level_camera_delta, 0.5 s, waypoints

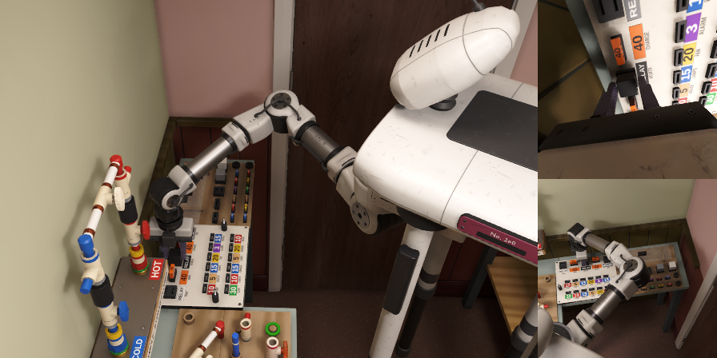R -241 1113 954, -1 100 0, 100 1 -3, 37. Base. Camera 1156, 1 66 75, 100 -1 0

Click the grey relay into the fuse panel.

R505477517 B500500500
